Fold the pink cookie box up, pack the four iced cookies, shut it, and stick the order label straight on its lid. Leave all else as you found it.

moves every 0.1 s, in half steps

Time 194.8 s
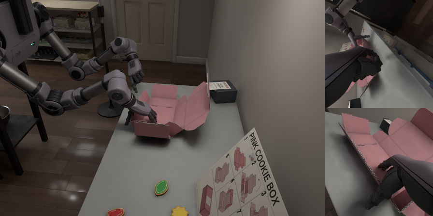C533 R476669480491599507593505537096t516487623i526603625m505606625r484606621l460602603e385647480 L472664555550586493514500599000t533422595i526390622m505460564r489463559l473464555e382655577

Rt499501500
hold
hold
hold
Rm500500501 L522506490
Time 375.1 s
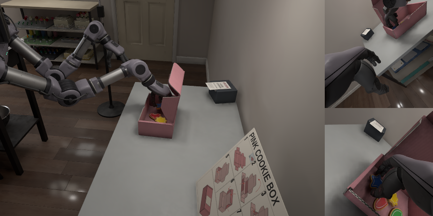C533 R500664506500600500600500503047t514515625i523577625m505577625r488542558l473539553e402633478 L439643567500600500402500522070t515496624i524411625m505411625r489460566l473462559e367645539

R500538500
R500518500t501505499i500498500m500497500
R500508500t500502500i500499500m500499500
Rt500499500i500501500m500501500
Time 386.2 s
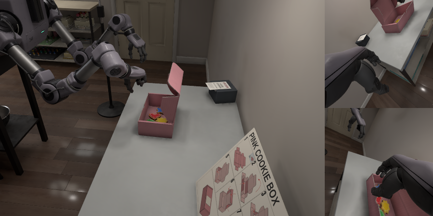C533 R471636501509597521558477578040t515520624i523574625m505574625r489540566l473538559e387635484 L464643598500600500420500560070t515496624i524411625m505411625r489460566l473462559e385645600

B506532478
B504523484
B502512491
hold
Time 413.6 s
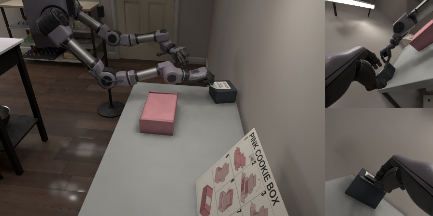C533 R563649541570571511570429511000t515540623i521552625m505551625r488541559l473538554e432644535 L532649590549566443477573564042t515482624i523425625m505425625r489460566l473462560e425626636

R491452498
R489446498
R483438498i500495498r500501499l500501499
R477436496
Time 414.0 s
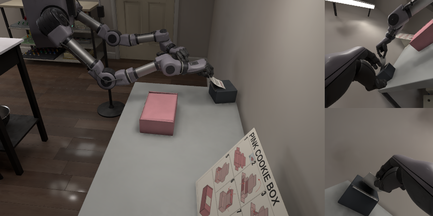C533 R560638540570571511570429511000t515540623i521552625m505550625r488542556l473539552e432644534 L532649590549566443477573564042t515482624i523425625m505425625r489460566l473462560e425626636

R477438496
R481452497
R491478498
hold
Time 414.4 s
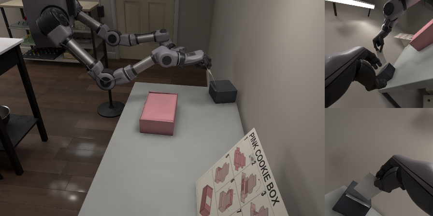C533 R556628539570571511570429511000t515540623i521552625m505550625r488542556l472539552e432644532 L532649590549566443477573564042t515482624i523425625m505425625r489460566l473462560e425626636

hold
R502500501 L500494543505494510500t500497500i500501500m500502500
L499488584512486520500t500493500i500504500m500505500
L497486605512480526500t500490500i499508500m500508500
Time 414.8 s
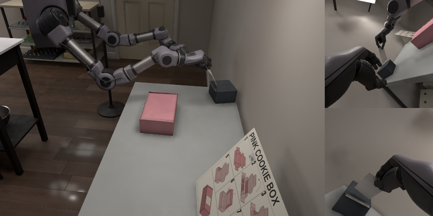C533 R556628539570571511570429511000t515540623i521552625m505550625r488542556l472539552e432644532 L532648599547571448469568566037t515479625i523426625m505427625r489460566l473462560e424629638

L495484601510478525500t500489500i499510500m500510500
L491482597509474523500t500489500i499511500m500511500
L487480595507472522500t500496500
L483478591506470521500t500493498i500503499m500503499r500500499l500500499
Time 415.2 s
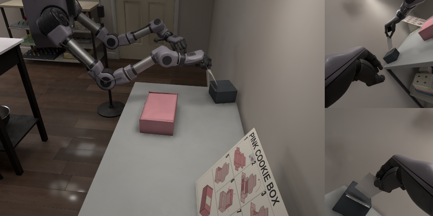C533 R556628539570571511570429511000t515540623i521552625m505550625r488542556l472539552e432644532 L530645618542581459448558563015t515467625i522437625m505438625r489460566l473462560e420634642

L484478581506472518500t500499500i500501500m500501500r500500501
L490488549504482511500t500498500i500503500m500503500r500500501
L497496516t501494498i500503499m500504499r500500499
Lt500500501i500500501m500501500r500500499l500500501
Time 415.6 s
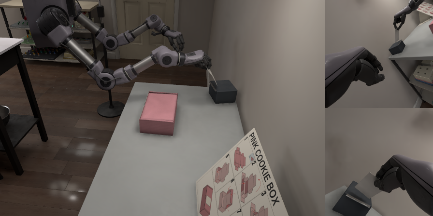C533 R556628540570571511570429511000t515540623i521552625m505550625r488542556l472539552e432644532 L527641633539587468433550554007t515463624i521442625m505442625r489460566l473462559e419636644

Lt500501500i500499500
L500500500t500493498i500503499m500504499r500500499l500500499
Lt499500500i500502500m500501500r500500501l500500499 B500501495
Lt500494498i500503499m500503499r500500499 B501504486
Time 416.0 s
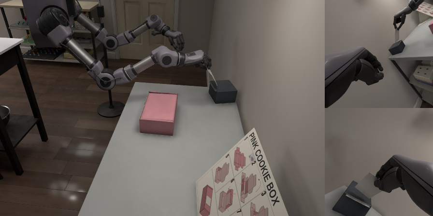C533 R556628539570571511570429511000t515540623i521552625m505550625r488542556l472539552e432644532 L527641632539587469433550555002t515460623i521443624m505444624r489460565l473462559e419636644

Lt500504502i500498501m500498501r500500501l500500501 B503507477
Li500499501 B505510468
Li500499501 B506513459
Lt500502500 B507515451
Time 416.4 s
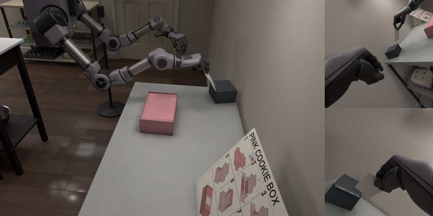C533 R551628525571571505570429504000t515540623i521552625m505550625r488542556l472539552e427644529 L531641620536587465438550561006t515463625i521442626m505443625r489460566l473462560e425636642

B508517442
B509518436
B510520431
B510521427
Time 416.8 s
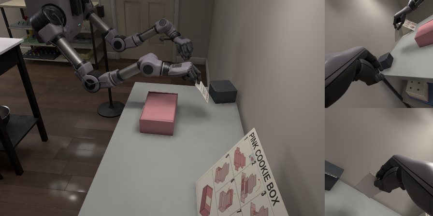C533 R537628497570571491570429491000t515540623i521552625m505550625r488542556l472539552e416644525 L535641595528587459451550572006t515464624i521442625m505443625r489460566l473462560e435636637

B511523423
B512523421
B512524420
B512523420
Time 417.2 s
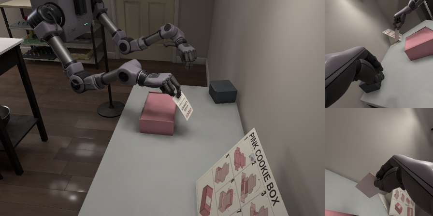C533 R513628467566571475566429475000t515540623i521552625m505550625r488542556l472539552e402644523 L534641562518587453470550581006t515464624i521442625m505443625r489460566l473462560e447636627

B511523422
B511522423
B510521428
B510520432
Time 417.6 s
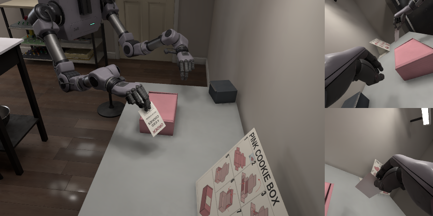C533 R483628444559571460558429460000t515540623i521552625m505550625r488542556l472539552e388644524 L526641532506587451489550586006t515464624i521442625m505443625r489460566l473462560e456636615

B509519438
B508516445
B507514452
B505512460
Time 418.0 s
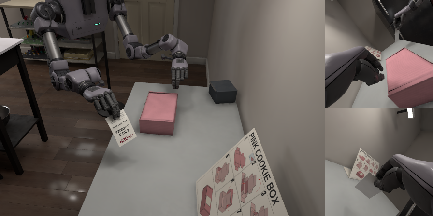C533 R457628432551571451550429450000t515540623i521552625m505550625r488542556l472539552e378644528 L515641511498587450505550587006t515464624i521442625m505443625r489460566l473462560e461636605

B504509470
B503506478
B502504487
hold
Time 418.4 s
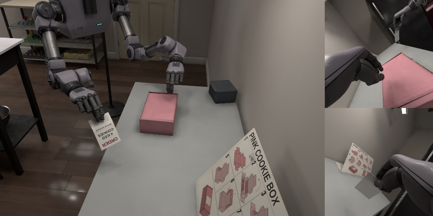C533 R446628428547571447547429447000t515540623i521552625m505550625r488542556l472539552e374644529 L509641503494587450511550586006t515464624i521442625m505443625r489460566l473462560e462636600

hold
hold
hold
R525498529500488500500
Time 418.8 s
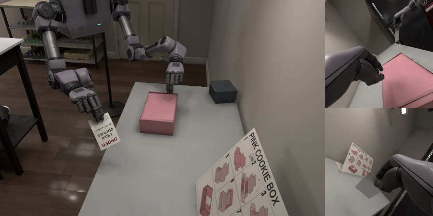C533 R446628428547571447547429447000t515540623i521552625m505550625r488542556l472539552e374644529 L510641503494587450511550586006t515464624i521442625m505443625r489460566l473462560e462636600

R551498560499478502500
R561500570500474503500
R562498569502472501500
R561494568500472500500
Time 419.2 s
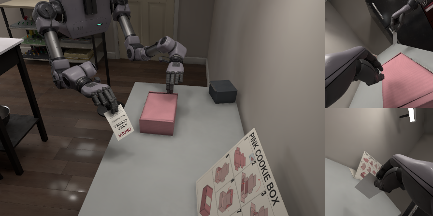C533 R459628443555571456556430456000t515540623i521552625m505550625r488542556l472539552e379646534 L510641503494587450511550586006t515464624i521442625m505443625r489460566l473462560e462636600

R559494569499472502500
R561498570500472503500
R561496570499472502500
R559494569499472502500
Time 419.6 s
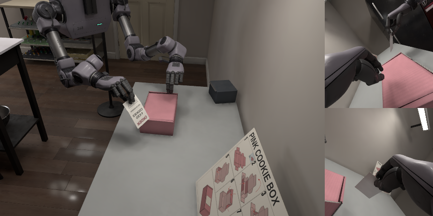C533 R472627459562572467565430470000t515540623i521552625m505550625r488542556l472539552e386646540 L510641503494587450511550586006t515464624i521442625m505443625r489460566l473462560e462636600

R558494568499472502500
R556496567497472500500
R558496568497472500500
R559494569497470500500
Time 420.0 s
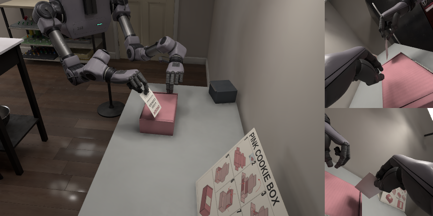C533 R483626472566572478570430484000t515540623i521552625m505550625r488542556l472539552e393644544 L510641503494587450511550586006t515464624i521442625m505443625r489460566l473462560e462636600

R558494565498472499500
R548496554498476499500t501507498m500494497l500501499
R537496542498482499500
R520498523501490498500
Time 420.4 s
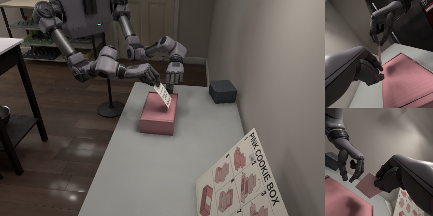C533 R496625487570571490571430500000t515540624i521552625m505550625r488542556l472540551e400641547 L510641503494587450511550586006t515464624i521442625m505443625r489460566l473462560e462636600

hold
hold
hold
hold
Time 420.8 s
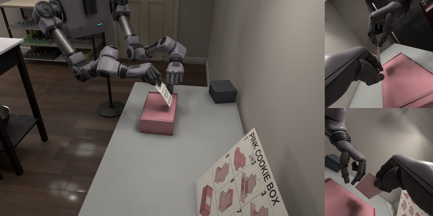C533 R496625488570571492571429500000t515540624i521552625m505550625r488542556l472540551e400641547 L509641503494587450511550586006t515464624i521442625m505443625r489460566l473462560e462636600

R498500499496492502500 L502500501
R500502497493486502500 L503498503
R498502496494490500500
L502500501
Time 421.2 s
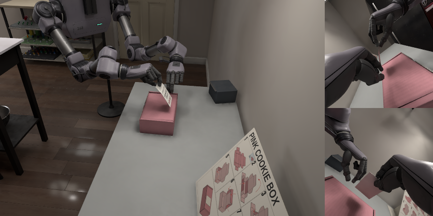C533 R496625488570571494571430507000t515540624i521552625m505550625r488542556l472540551e399640544 L510641503494587450511550586006t515464624i521442625m505443625r489460566l473462560e463636601

hold
hold
R500520500
R497540500
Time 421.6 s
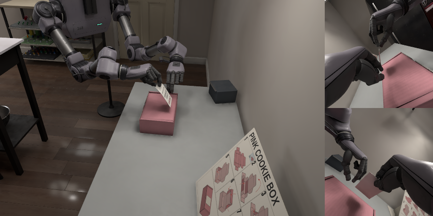C533 R496626488570571494571430507000t515540624i521552625m505550625r488542556l472540551e399641544 L510641503494587450511550586006t515464624i521442625m505443625r489460566l473462560e463636601

R493548502
R492542501
R487536500
R486528501
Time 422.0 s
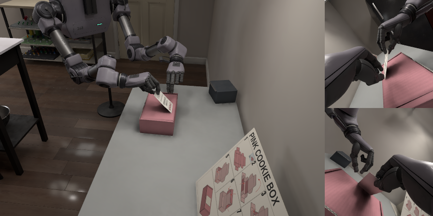C533 R494636488570571494571430507000t515540624i521552625m505550625r488542556l472540551e395644546 L510641503494587450511550586006t515464624i521442625m505443625r489460566l473462560e463636601

R485528503 L498500499
R485528503
R483530501
R486530501 L498502496
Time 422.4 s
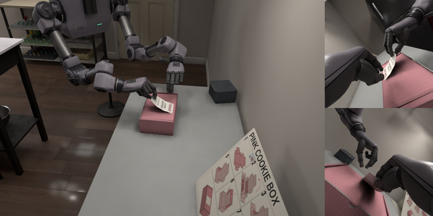C533 R491642488570571494571430507000t515540624i521552625m505550625r488542556l472540551e391647547 L510641503494587450511550586006t515464624i521442625m505443625r489460566l473462560e463636601

R487530502 L497504476
R487530502 L495506451
R492526501 L493508441
R496522499 L491508443
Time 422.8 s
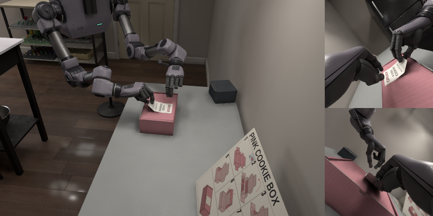C533 R488648489570571494571430507000t516540624i521552625m505550625r488542556l472540551e388650548 L509643494494587450511550586006t515464624i521442625m505443625r489460566l473462560e463630596

R497514500 L493514452
L495518459
L497528476
L498538493
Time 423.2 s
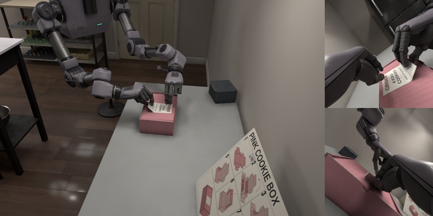C533 R488650489570571494571430507000t516540624i521552625m505550625r488542556l472540551e387650548 L508647486494587450511550586006t515464624i521442625m505443625r489460566l473462560e464624592

L499542504
L498534506
L498522506
Lt499506502
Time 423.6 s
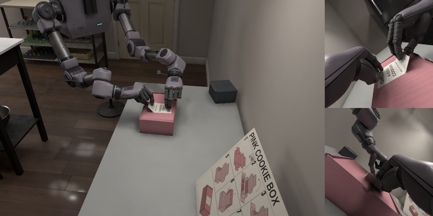C533 R488650489570571494571430507000t515540624i521552625m505550625r488542556l472540551e387650548 L508652486494586450511550586000t516457622i521442625m505443625r489460566l473462560e464626593

Lt498509503
Lt498511504
Rt500506498i500497499m500497498 Lt498513504
R500500500t500502499i500499499m500499499 Lt498514504
R503498500t500499500i500501500m500501500 Lt498516504
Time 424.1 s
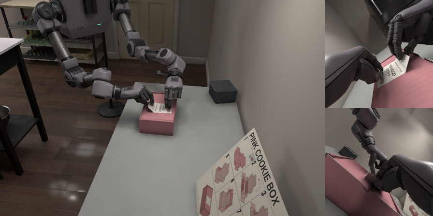C533 R488650489570571494571430507000t515540624i521552625m505550625r488542556l472540551e387650548 L508652487494586450511551586000t516457622i521442625m505443625r489460566l473462560e464626593

R503496500 Lt498517504
R504496501t500499500i500501500m500501500 Lt498518504
R504496501t500498500i500501500m500501500 Lt497519504
R503496503t500496500i500503500m500503500 Lt497520504
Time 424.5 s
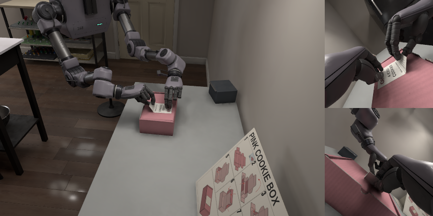C533 R489649489570571494571430507000t516538624i521554625m505551625r488542556l472540551e388649548 L508651486494586450511551585001t516458623i521442625m505443625r489460566l473462560e464626593

R502496501t499491500i501507500m500509500r500499503l500499502 Lt497521504
Rt499488500i501509500m500512500r500499505l501498505 Lt497521504
R492500503t499488501i501508501r500499505l501498506 Lt497522504
R483500504t498490501r500499506l500498505 Lt497523504
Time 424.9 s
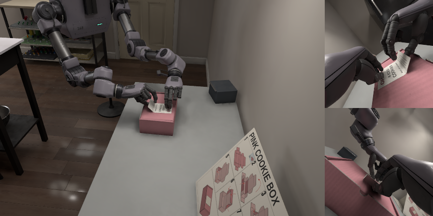C533 R490648489570571494571430507021t516527624i522562625m505563625r488541560l473538555e388650548 L508651486494586449511551585002t516459623i521442625m505443625r489460566l473462560e464626593

R478500505r500499505l500499504 Lt496524504
R473498503r500499504 Lt495524504
R472498502t500499500 Lt493525504
R473498503
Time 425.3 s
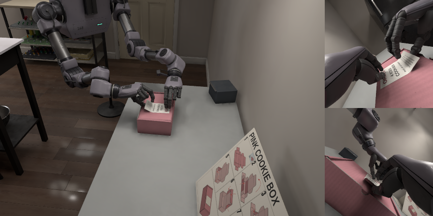C533 R486649489571571494571430507025t515524625i522564625m505564625r489540566l473537559e385651549 L507651486494586449510551585003t519461624i521442625m505443625r489460566l473462560e464626593

R482498503t500500499 Lt491525503
Rt500501500 Lt489525502
Lt488526502
Rt500503500
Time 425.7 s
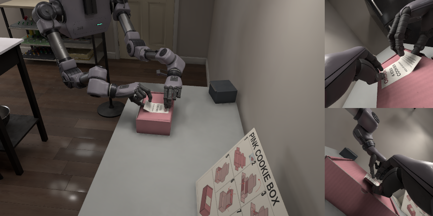C533 R483648489570571494571430507025t515524625i522564625m505564625r489540566l473537559e383652549 L507651486493586449510551585004t517462624i521442625m505443625r489460566l473462560e464626593

Rt500504500 Lt489526502
Rt500504500
R502502504
R500502506
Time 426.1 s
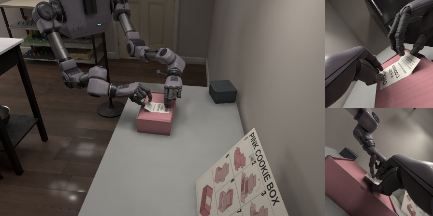C533 R484648489570571494571430507021t515528625i522564625m505564625r489540566l473537559e384652549 L507651486494586449510551585005t514463624i521442625m505443625r489460566l473462560e464626593

hold
hold
Lt494526503
hold
R493502505 L502516504
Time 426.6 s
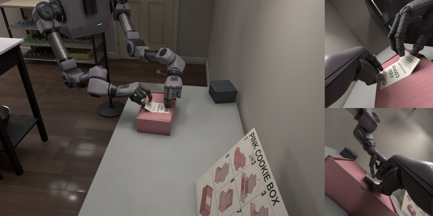C533 R484648490570571494571430507020t515529625i522564625m505564625r489540566l473537559e384652549 L507651486494586449510551585005t514463624i521442625m505443625r489460566l473462560e464626593

R484502507 L499502502500500500500t495525503
R482486506t500504500i500496500m500497501 L499488502t495524502
R489458504t500505500i499494500m500496501 L500480503t496520501
R510452498500500503500t500505500m500495500 L504482520t499513500
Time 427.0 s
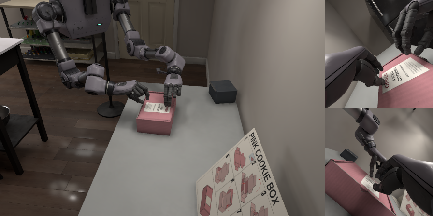C533 R481644491570571494571430507015t515532625i522561626m505562626r489540566l473537559e382653549 L507647486494586449510551585023t510481627i521442625m505443625r489460566l473462560e464625592

R538470493502500510500t500502499i500498499m500498499 L508490546t501502500
R557492491505500515500t501507498i500497499m500496498r500500499l500500499 L512500566t504484499
R565504492507500516500t500502500i500499500m500498500r500500501l500500501 L511504570t505480498
R570506489506500518500t500502500i500498500m500499500r500501500l500501500 L508510555t504483498
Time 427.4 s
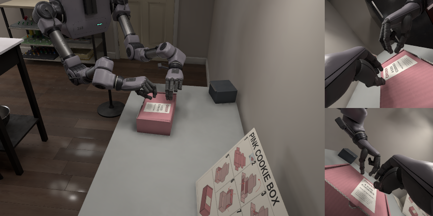C533 R491641489563577497577437505005t516537623i521557625m505557624r489540565l473537559e395645546 L509647498494586449510551585015t513473626i521442625m505443625r489460566l473462560e462635599

R567506489506500518500t500505498i500497499m500498499r500500498l500501499 L503520524
R569506488506500518500t500499500i500501500m500500501r500499500l500500501 L502526507
R569506488506500518500i500501501m500500501r500499501l500499501 L502528504503500500500
R550504490504500514500i500502501m500501501 L503522505
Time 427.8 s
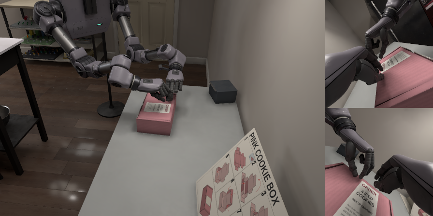C533 R504643487553584500584447503003t515539623i521556625m505557625r489540565l473538559e408630542 L510650501494586449510551585006t515463624i521442625m505443625r489460566l473462560e462638602

R524502497 L500516503
hold
Lt498507502
Lt498509502
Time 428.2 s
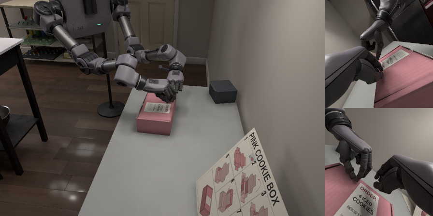C533 R509643486550587501587450503006t515536624i521558625m505557625r489540566l473537560e410627541 L510652502494586450510550586000t516458623i521442625m505443625r489460566l473462560e462638602

Lt498510503
Lt498512503
R497500497 Lt498512503
R495500496 Lt498513503
Lt497514503
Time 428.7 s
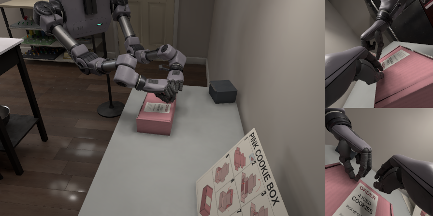C533 R509643486550587501587450503006t515536624i521558625m505557625r489540566l473537560e410627540 L510651502494586450510551586001t516459623i521442625m505443625r489460566l473462560e462638602

Lt497515503
Lt497515503
R499504502 Lt497516503
R499516502 Lt497516503
R499532502 Lt497517504
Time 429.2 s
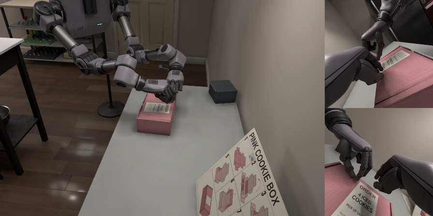C533 R508644486550587501587450503006t515536624i521558625m505557625r489540566l473537560e409627540 L510651501494586450510551586003t516461623i521442625m505443625r489460566l473462560e462638602

R499534502 Lt497517504
R499528502 Lt497518504
R496522502
R492522503 Lt497519503
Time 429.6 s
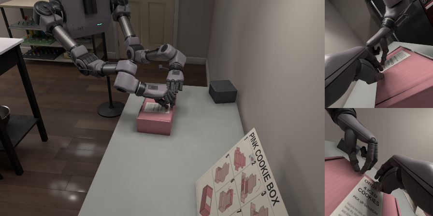C533 R508650485550587501587450503006t515536624i521558625m505557625r489540566l473537560e408628540 L510651501494586449510551585004t516461624i521442625m505443625r489460566l473462560e462638602

R479516506
R465514510t499497502 Lt496519502
R458510512t499494503
R454508511t499492503 Lt495520502
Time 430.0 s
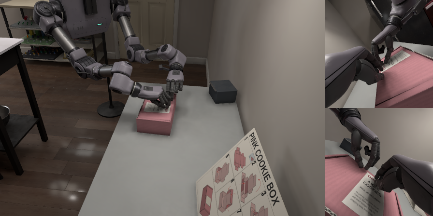C533 R503652486550586501586450503000t516543622i521558625m505557625r489540566l473537560e404634543 L510651501494586449510551585004t516462624i521442625m505443625r489460566l473462560e462638602

R454506511t499490503
R454506511t499489503
R456506512t499488503 Lt496520503
R457508510t499488503
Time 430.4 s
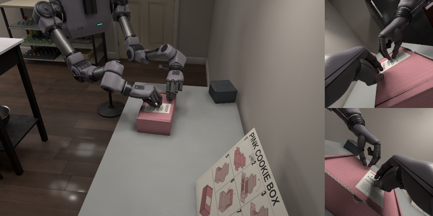C533 R494651487550586501586450503002t515541624i521558625m505557625r489540566l473537560e399641545 L510651501494586449510551585005t515463623i521442625m505443625r489460566l473462560e462638602

R455508509t499488502
R455508509t498488502
R471508509t498488502 Lt495520503
Rt499488502
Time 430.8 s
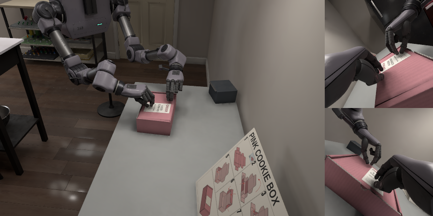C533 R486651489550586501586450503005t515537624i521558625m505557625r489540566l473537560e393646546 L510651501494586449510551585005t515463624i521442625m505443625r489460566l473462560e462638602

hold
hold
R497504500 L500508503
R498496499500500500500 L500496500500500500500
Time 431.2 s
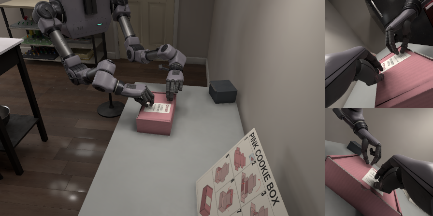C533 R486651489550586501586450503007t515535624i521558625m505557625r489540566l473537560e393645546 L510650501494586450510551586007t515464624i521442625m505443625r489460566l473462560e462637602

R500486500 L500486500t496518503
R496478502t499491501i500502500m500502500 L499480507t497516502i500497500m500497500
R473470501t500496500i501506500m500506500 L502474528t499513500i501494500m500494500
R447466497t501499499i501509500m500509500 L507468551t502504499i501491500m500491500
